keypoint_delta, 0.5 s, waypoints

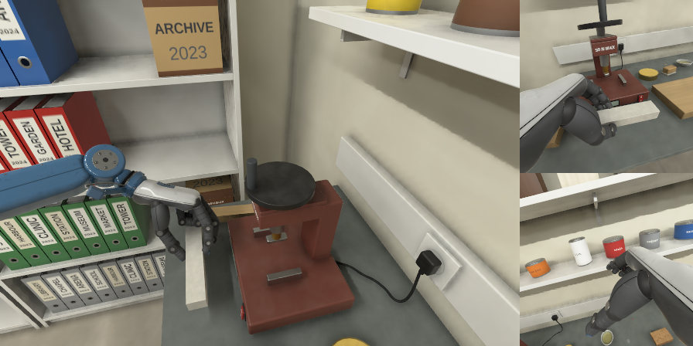R 146 32 -229, 31 60 74, 95 -23 -21, 136, tips 21 -15 175, 30 148 177, 6 149 178, -18 150 173, -40 147 146. L -158 526 398, 27 86 -43, -94 14 -31, 34, tips 21 -39 176, 34 -94 178, 9 -95 177, -15 -60 80, -32 -59 72. Camera 612, 0 60 80, 100 0 0

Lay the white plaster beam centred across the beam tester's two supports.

R501501501 L622475538515491493487495483t505467489i498517495m499515495r500499499l501500501
